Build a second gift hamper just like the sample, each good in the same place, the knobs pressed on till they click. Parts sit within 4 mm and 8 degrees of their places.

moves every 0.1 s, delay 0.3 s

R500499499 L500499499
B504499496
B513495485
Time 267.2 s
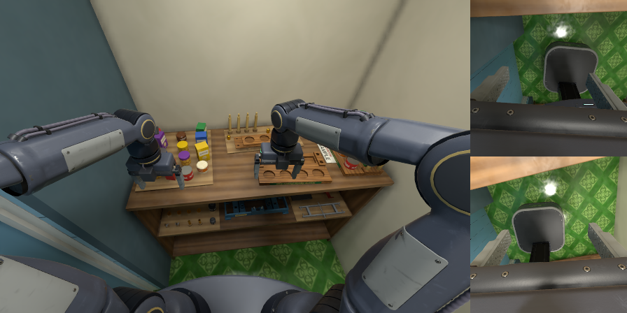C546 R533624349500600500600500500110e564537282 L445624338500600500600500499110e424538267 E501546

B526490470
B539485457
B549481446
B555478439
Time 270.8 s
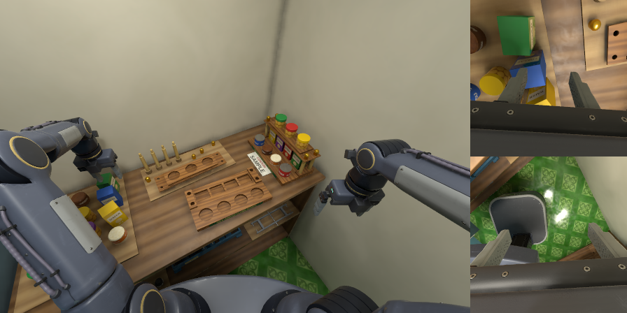C546 R574628319500600500600500500110e584540247 L379649365501600500597499524059e412556300 E501546

L489503504501499500500
hold
hold
hold
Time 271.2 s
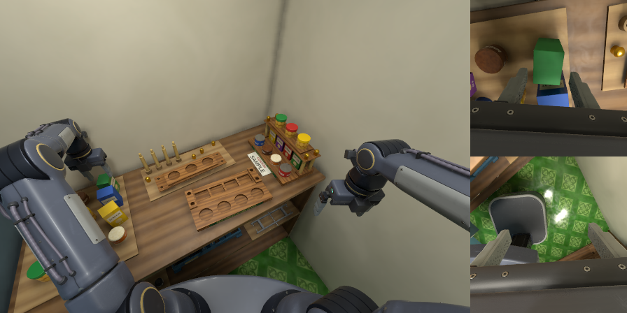C546 R574628319500600500600500500110e584540247 L366654370500600499596500529059e406567308 E501546

hold
R501499499
R501499498 L501498499
R501499498
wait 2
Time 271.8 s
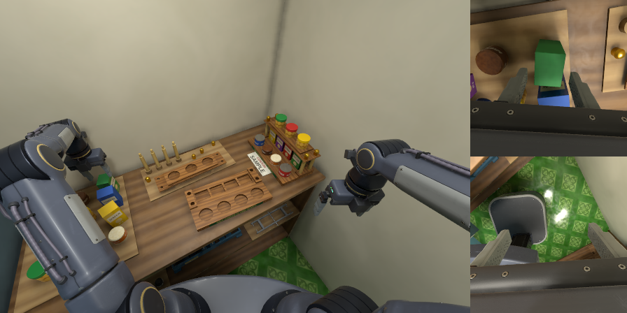C546 R574628319500600500600500500110e584540247 L366654370500600500596500529059e405568308 E501546

L501504500
L501511501
L501519500
L500524499
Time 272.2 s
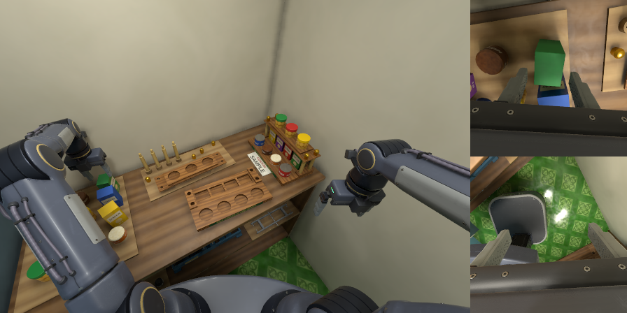C546 R574628319500600500600500500110e584540247 L366654370500600500596500529059e405568308 E501546

L500523499
L500519499
L500510499
L501503499
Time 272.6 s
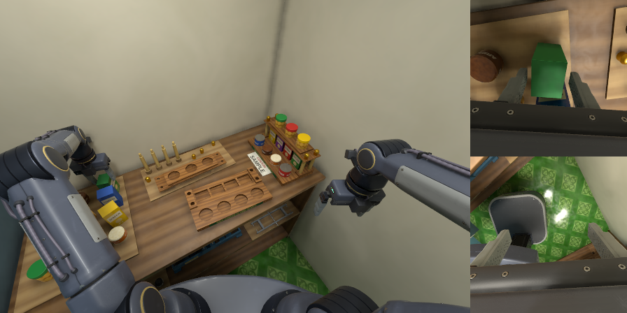C546 R574628319500600500600500500110e584540247 L366662370500600500596500529059e405571310 E501546

hold
L501499499500501501460
L500499499500501501460
L500499499501500500460
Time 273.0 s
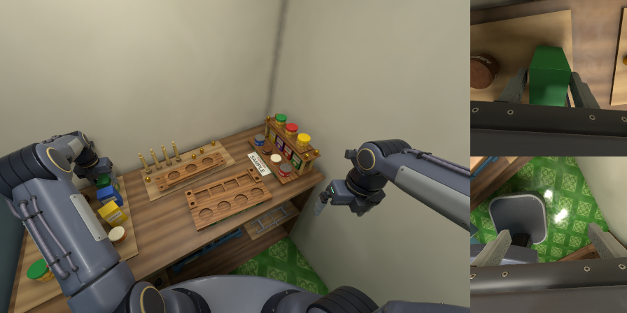C546 R574628319500600500600500500110e584540247 L366667370500600500596500529059e404573311 E501546

hold
hold
L501499499500500500460
L501499499500500500490
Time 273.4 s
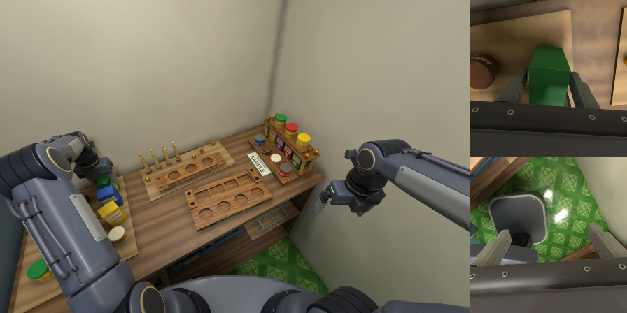C546 R574628319500600500600500500110e584540247 L366667370500600500596500529052e404573311 E501546

L501499499500500500490
L501499499500500500490
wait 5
L500490499500501500500
L500479499500503500500
L500464500500507500500
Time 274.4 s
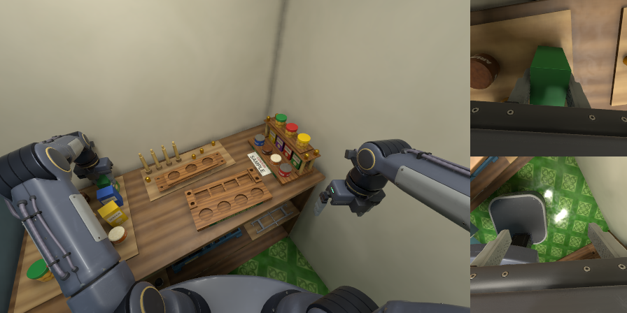C546 R574628319500600500600500500110e584540247 L366667370500600501596500529042e404572311 E501546

L502454500500510500500
L506448499500512500500
L512449500500512500500
L528460502500513500500
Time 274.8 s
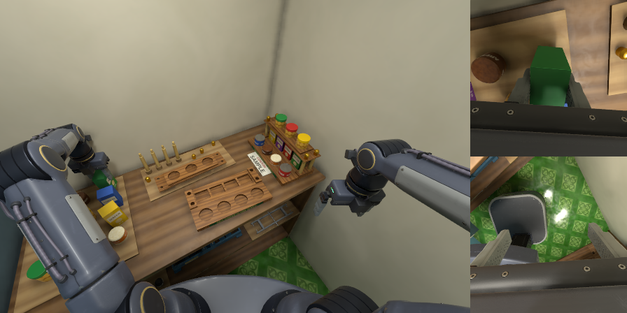C546 R574628319500600500600500500110e584540247 L366656370500600500598500522042e405569309 E501546

L543475503500513500500
L552491504499512500500
L554500505499512500500
L555505505500513500500
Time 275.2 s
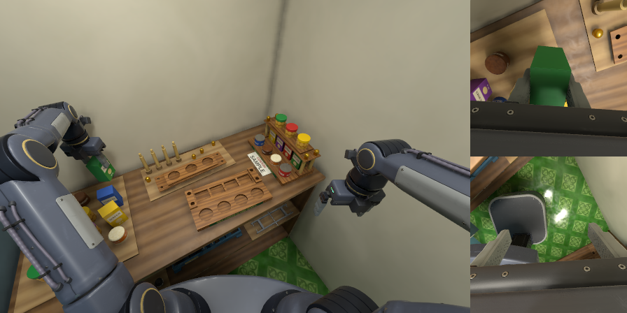C546 R574628319500600500600500500110e584540247 L374638371500600501600500504042e409561304 E501546

L556505504501513500500
L555506504500513499500
L554505504500512499500
L555506505500513500500
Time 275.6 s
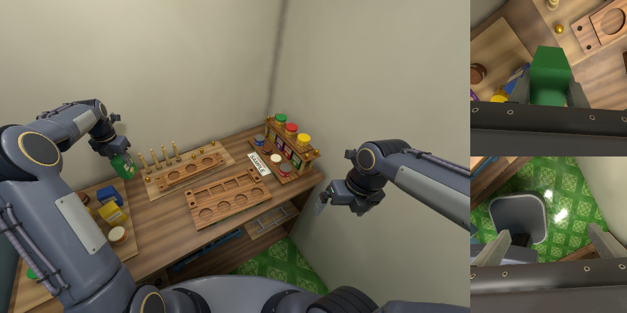C546 R574628319500600500600500500110e584540247 L396639374500600500599501485042e416555302 E501546

L555505504500513500500
L555505504500512500500
L554505504500512500500
L554506505500513499500
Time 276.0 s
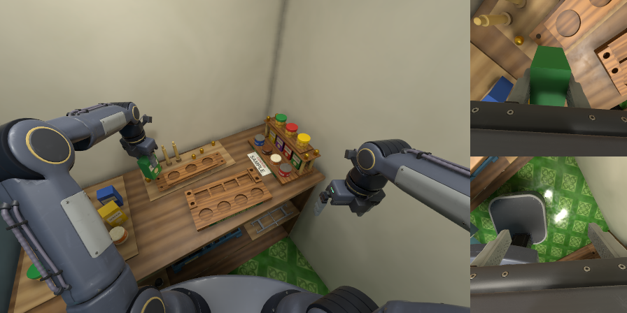C546 R574628319500600500600500500110e584540247 L419641376500600500594500467042e422552303 E501546

L556506505500513499500
L554506505500512500500
L556505504501513500500
L553505504501513500500
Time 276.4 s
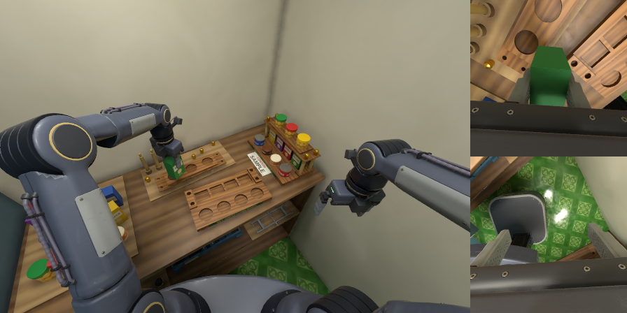C546 R574628319500600500600500500110e584540247 L442644378500600500587500451042e429553307 E501546

L554505505500513499500
L555506505500513499500
L554506505500512500500
L554505504501512500500
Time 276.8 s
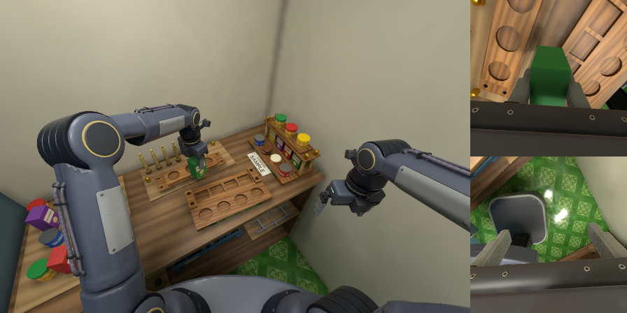C546 R574628319500600500600500500110e584540247 L465647381500600501576500435042e438555313 E501546

L555505504501513500500
L554505505501513500500
L553507504500513500500
L545514504500512499500
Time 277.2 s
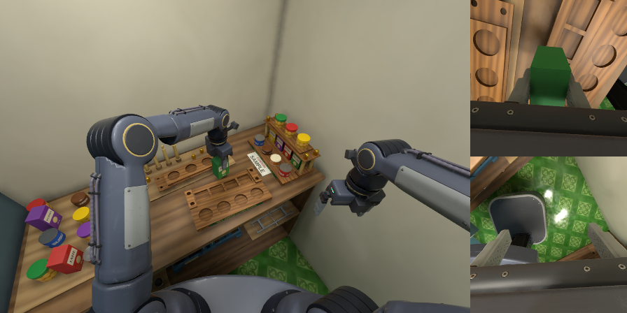C546 R574628319500600500600500500110e584540247 L488649383500600500564500423042e449560319 E501546

L534521502500511499500
L519523501500508499500
L506520500501504500500
L498511500501501500500
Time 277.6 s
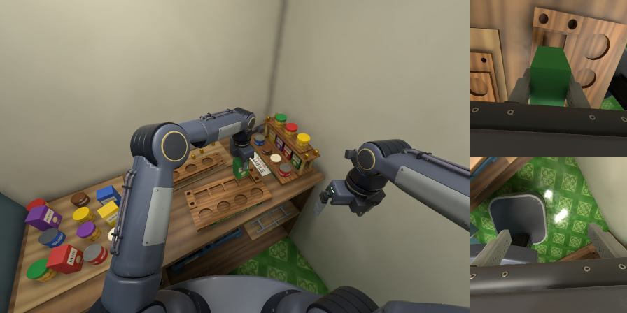C546 R574628319500600500600500500110e584540247 L508654385500600500548500412042e462568325 E501546

L498503499
hold
hold
hold
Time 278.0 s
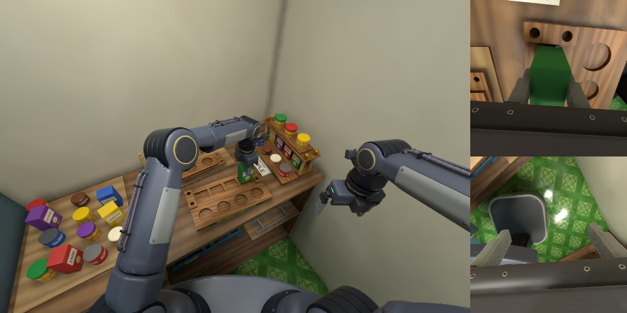C546 R574628319500600500600500500110e584540246 L512661386500600501543500410042e466574328 E501546

hold
L497499499
hold
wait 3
L499500499
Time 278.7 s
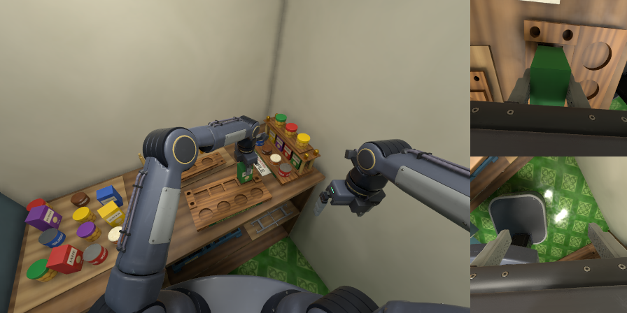C546 R574628319500600500600500500110e584540246 L511661385500600501543500410042e466573328 E501546

L499502499
L499504499
L499505499
L499505499
L499504499
L499504499
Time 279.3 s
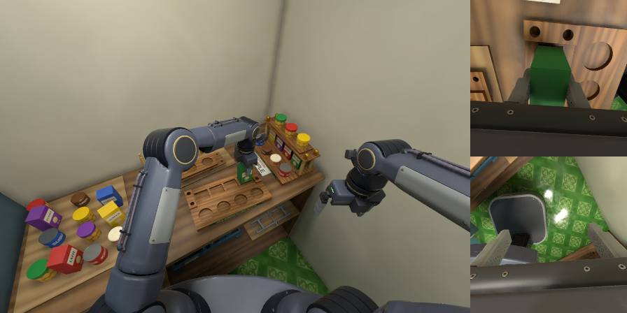C546 R574628319500600500600500500110e584540247 L511662385500600500543500410042e466574328 E501546

L499505499
L499505499
hold
hold
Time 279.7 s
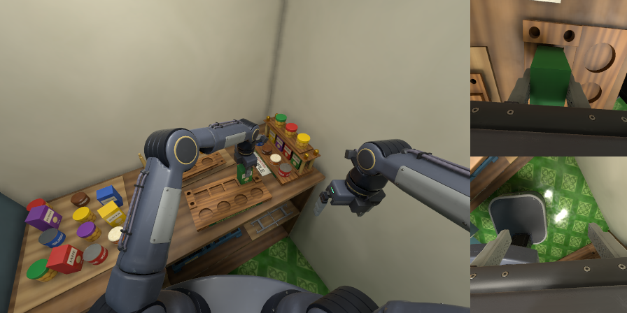C546 R574628319500600500600500500110e584540247 L511665386500600501543500410042e466575328 E501546

L500499499500500500510
hold
hold
hold
hold
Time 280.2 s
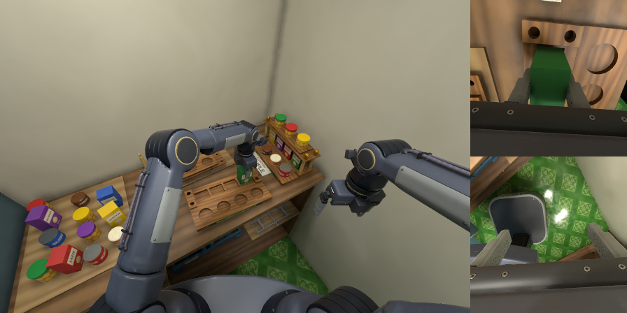C546 R574628319500600500600500500110e584540247 L511666386500600500543500410042e466575329 E501546

hold
hold
L499492499
L499482499500499500507
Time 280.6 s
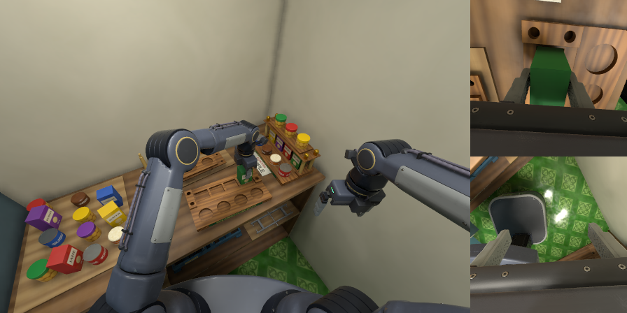C546 R574628319500600500600500500110e584540247 L511666386500600500543500410052e466575329 E501546

L497467498500496500500
L492456495500492500500
L477463487500489500500
L462482476500488500500
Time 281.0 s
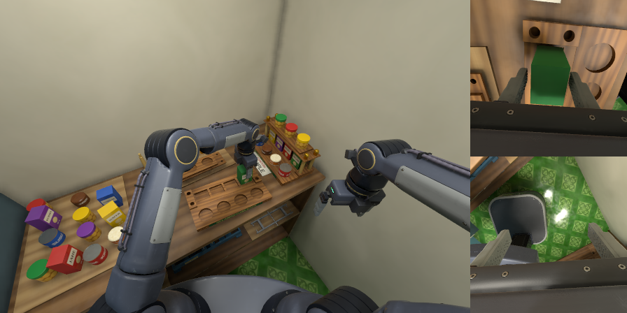C546 R574628319500600500600500500110e584540246 L511663385500600500544500410059e466574328 E501546

L451493471500487500500
L449497469500487500500e462473477
L450499470499488500500
L450499470499488500500
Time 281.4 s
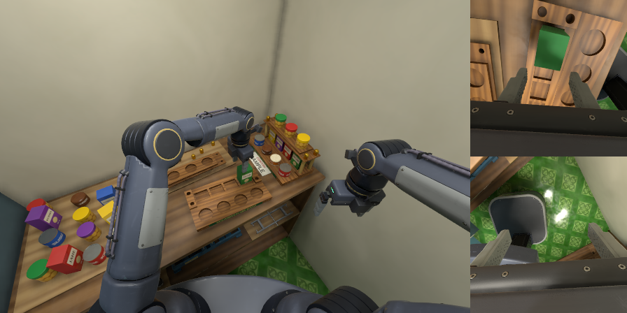C546 R574628319500600500600500500110e584540247 L503650381500600501556501417059e459563321 E501546

L450498470499488500500
L450498469500488500500
L449498469500487500500
L451498470500488500500
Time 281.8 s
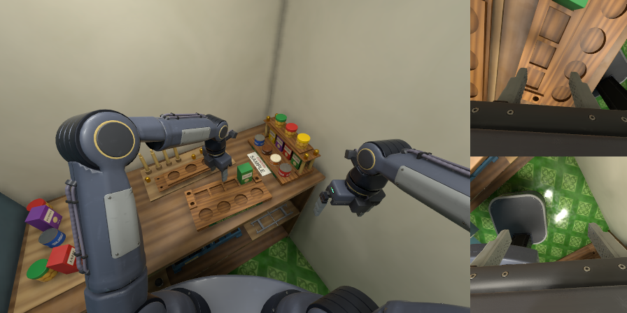C546 R574628319500600500600500500110e584540247 L482649368500600501570500429059e444552310 E501546

L450499470499488500500
L450499470499487501500
L451499470499487501500
L451498470500488500500
